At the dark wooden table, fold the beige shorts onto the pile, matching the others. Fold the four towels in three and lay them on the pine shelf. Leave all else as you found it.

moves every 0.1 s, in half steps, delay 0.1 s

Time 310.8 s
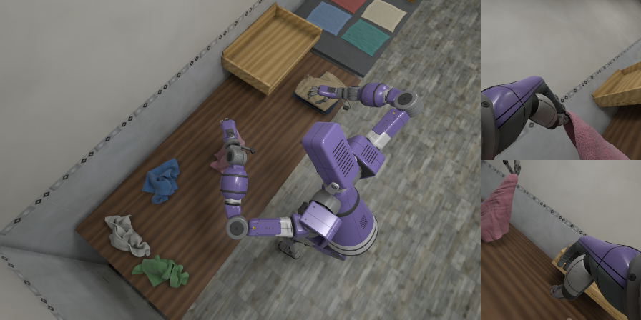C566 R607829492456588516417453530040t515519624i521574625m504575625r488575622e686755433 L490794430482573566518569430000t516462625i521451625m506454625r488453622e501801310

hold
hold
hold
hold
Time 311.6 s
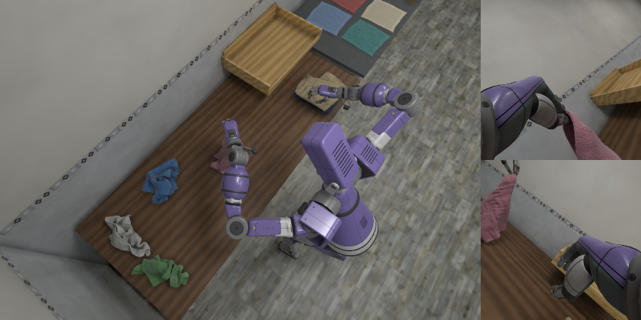C566 R608829493456589516417454531040t515519624i521574625m504575625r488575622e686755433 L493797430483574565518567428000t516462625i521451625m506454625r488453622e501801310

R515504516499502498500 L548540506493502498500
R512504516499502498500 L548540506493502498500
R512504516500504497500 L546540507493502498500
R514504515 L546542507493504498500
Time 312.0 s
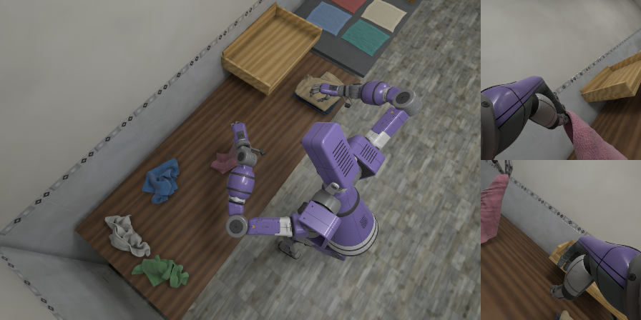C566 R611830497458589516417455532040t515519624i521574625m504575625r488575622e684754434 L504806431485577562518564425000t516462625i521451625m506454625r488453622e501806312

R514504515499502498500 L545540506493504498500
R512504516499502498500 L545540506494502499500
R512504516499502498500 L545540506494502499500
R514504515499502498500 L546540507493502498500
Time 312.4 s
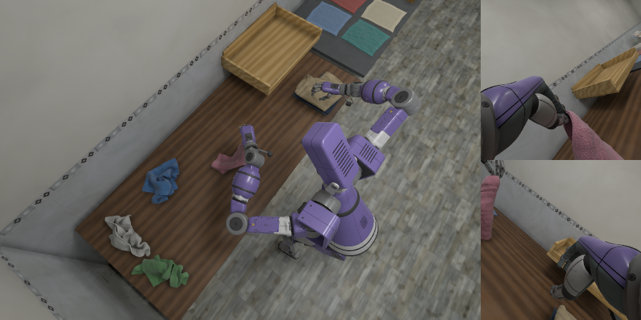C566 R614831500460590517417456534040t515519624i521574625m504575625r488575622e683754435 L514815432487580559517560422000t516462625i521451625m506454625r488453622e502811315

R513504513500502497500 L546538507493502498500
R507504509 L545540506493502498500e506516521
L545538506493500498500e506514524
L545536506492500499500
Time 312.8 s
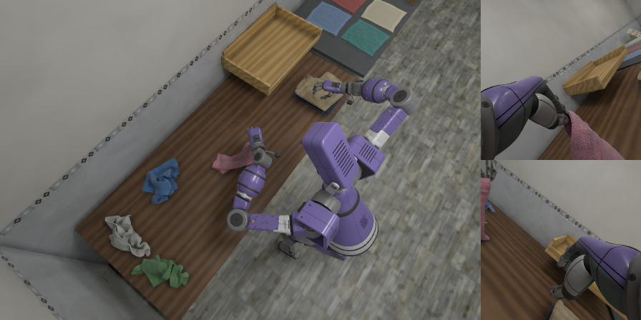C566 R616832502461591517417458535040t515519624i521574625m504575625r488575622e682755436 L524824434489583555517556419000t516462625i521451625m506454625r488453622e503816320

L545536506492500499500
R500498500 L546536507493500498500
L546538507493500498500
L546538507492500499500
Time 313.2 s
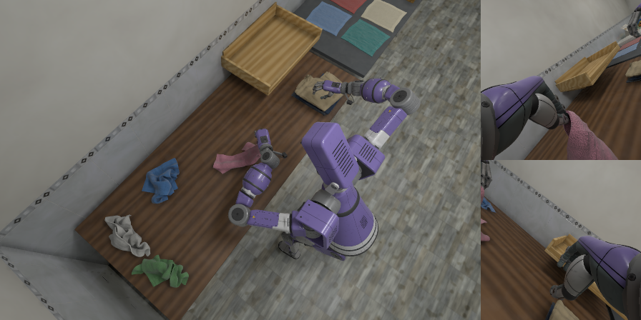C566 R616831502461591517416458535040t515519624i521574625m504575625r488575622e682755436 L535833435490586550518551416000t516462625i521451625m506454625r488453622e506821328

L546536507492500499500
L545536506493500498500
L545538506493502498500
L546538507492502499500e516514531
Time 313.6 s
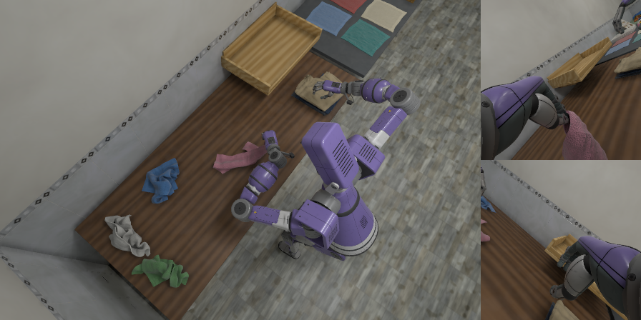C566 R616831502461591517416458535040t515519624i521574625m504575625r488575622e682755436 L546842436491589545518546413000t516462625i521451625m506454625r488453622e509826334

L546538507492500499500e519514534
L546536507492500499500e520518533
L545538506493500498500e523522530
L545536506493500498500e523520530
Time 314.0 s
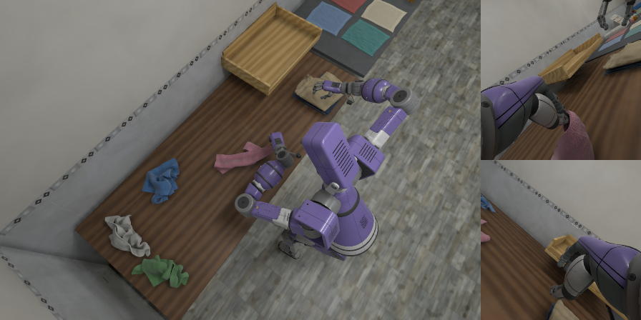C566 R616831502461591517416458535040t515519624i521574625m504575625r488575622e682754436 L556850438492592539519540410000t516461625i521451625m506454625r488453622e514830341

L546536507492500499500e524520532
L546538507492500499500e527520532
L542534505493500498500e525518526
L525520503
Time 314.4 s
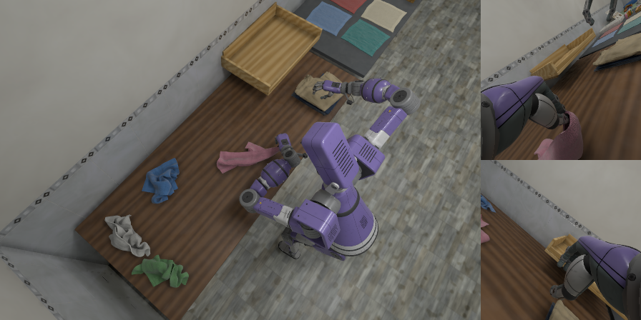C566 R616831502461591517416458535040t515519624i521574625m504575625r488575622e682755436 L566858439493594534519535408000t516461625i521451625m506454625r488453622e519835348

L508506501
hold
hold
hold
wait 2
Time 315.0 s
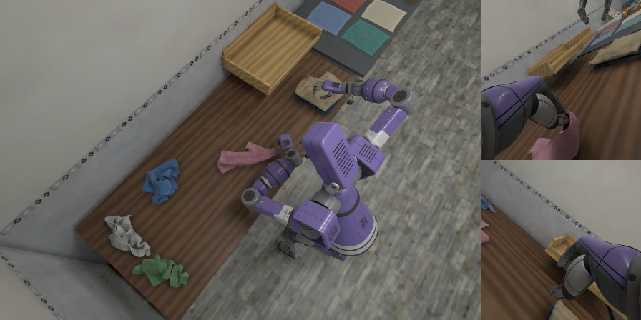C566 R616831502461591517416458535040t515519624i521574625m504575625r488575622e682755436 L567859439493594534519534408000t516461625i521451625m506454625r488453622e520835348

L511520501497500500500
L524542504
L529550505496500501500
L528548504494500499500
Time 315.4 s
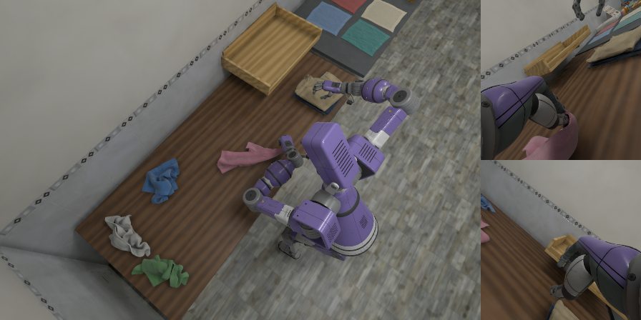C566 R616831502461591517416458535040t515519624i521574625m504575625r488575622e682755436 L571866440493595532519532407000t516461625i521451625m506454625r488453622e524839350

L528548504e523520510
L528548504496500498500e523516510
L531550504494500499500e526520510
L529548505496500498500e527522509
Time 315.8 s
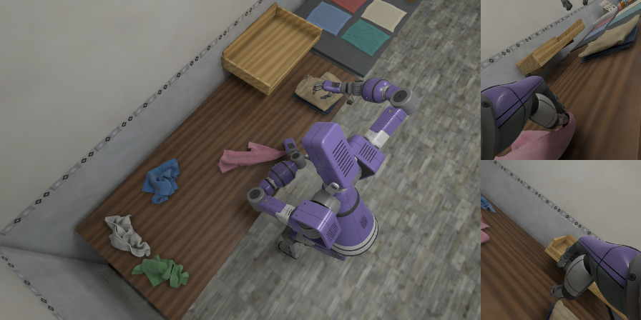C566 R616831502461591517417458535040t515519624i521574625m504575625r488575622e682754436 L576876440494596528520529406000t516461625i521451625m506454625r488453622e528842351

L528548504496500498500e528522506
L525544503e526518508
L517528502497500500500e516512505
hold
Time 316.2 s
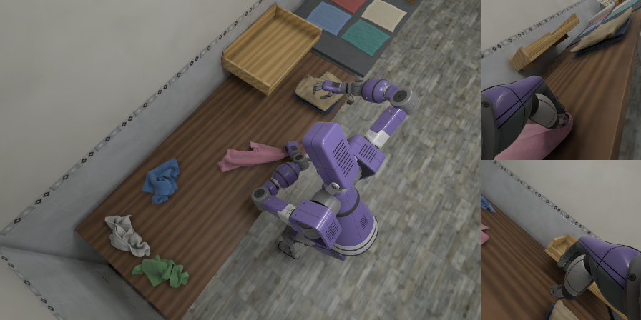C566 R616832502461591517416458535040t515519624i521574625m504575625r488575622e682755436 L582886441495597526520526406000t516461625i521451625m506454625r488453622e534847353

hold
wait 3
Lt502472487i498516493m499506496r499497501
Lt500491495i500500499m498492500r499489501
Lt499514499i500480501m499474502r499477502
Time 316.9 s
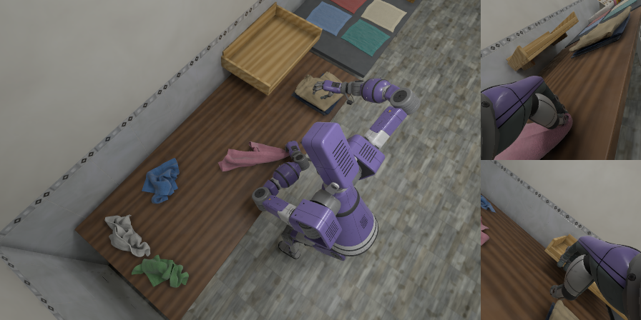C566 R616831502461591517416458535040t515519624i521574625m504575625r488575622e682755436 L582886441495597525520526405000t516461625i521451625m506454625r488453622e534848353

Lt498522500i500475501m499475501r500473500
Lt500525500i499475498m499482499r501480499
Lt500514500m499489498
Lt500504500i500495499m499494499
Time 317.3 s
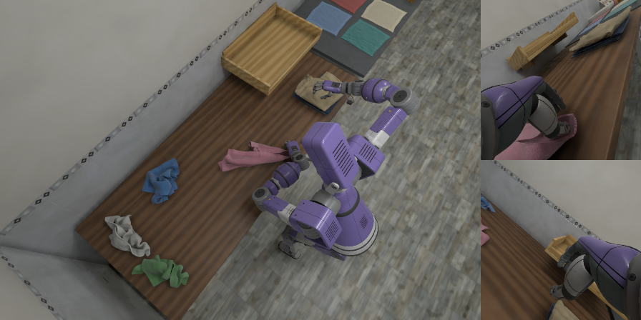C566 R616831502461591517417458535040t515519624i521574625m504575625r488575622e682755436 L582886441495597525520526405041t515483624i521426626m505428625r487424622e534848353

hold
hold
Lt500499500
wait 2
L502468499
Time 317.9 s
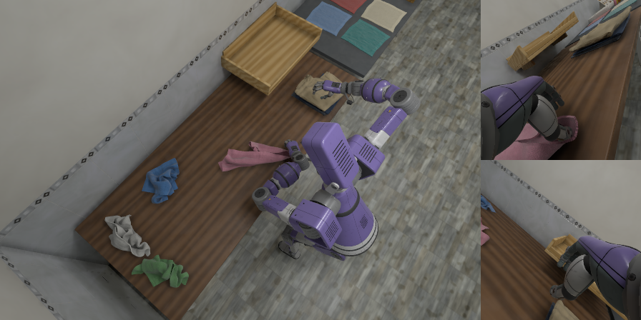C566 R616831502461591517416458535040t515519624i521574625m504575625r488575622e682755436 L582886441495597525520526405045t515483624i521423625m504423625r488422622e534848353

L505434496
L505422496e489470521
L499426493e486468518
L473444475498498501500e471474492
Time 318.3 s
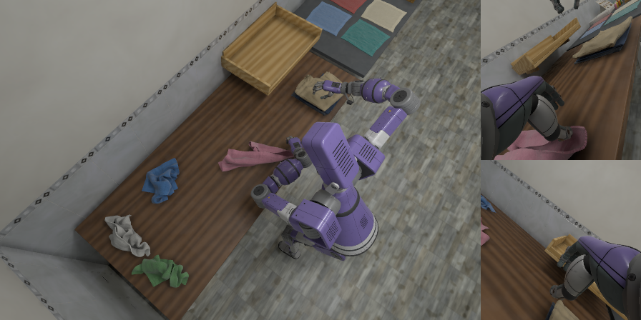C566 R616831502461591517417458535040t515519624i521574625m504575625r488575622e682755436 L583873440495597526520526406045t515483624i521423625m504423625r488422622e533844356

L445460454497496500500e452480464
L433470446496496498500e444482447
L433470446496496498500e449480444
L433470446494496499500e451476440
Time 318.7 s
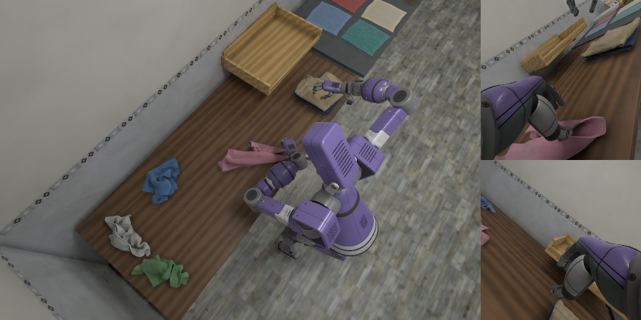C566 R616831502461591517417457535040t515519624i521574625m504575625r488575622e682755436 L572864431495597524522524406045t515483624i521423625m504423625r488422622e524839350

L434472447494496499500e454476437
L430470445e456472433
L432470444497496500500e458470429
L433470446494496499500
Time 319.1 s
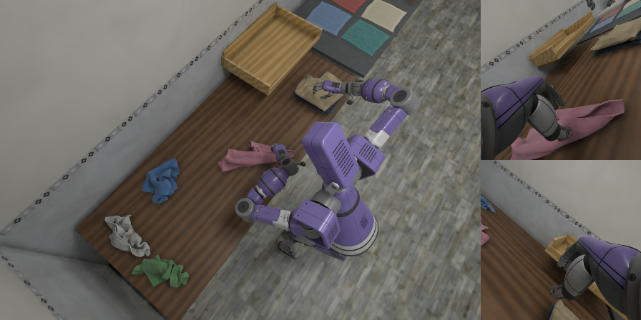C566 R616832502461591517416458535040t515519624i521574625m504575625r488575622e682755436 L555856417495598521526521406045t515483624i521423625m504423625r488422622e511832332

L433470446494496499500
L434470447496496498500
L432472444496496498500
L429482441494498499500
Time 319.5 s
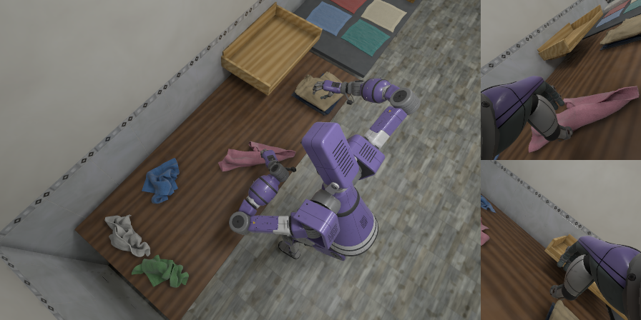C566 R616831502461591517417457535040t515519624i521574625m504575625r488575622e682755436 L540850405495598517528518406045t515483624i521423625m504423625r488422622e505825313

L423492440e496460397
L422496439497500500500
L422496439496500498500
L422496439496500498500
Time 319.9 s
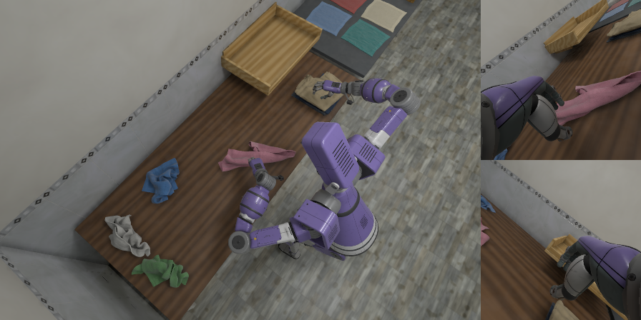C566 R616831502461591517417457535040t515519624i521574625m504575625r488575622e682754436 L525848393496599515529515405045t515483624i521423625m504423625r488422622e505818296

L421496437496500498500
L421498437
L422498439496500501500
L422496439494500499500
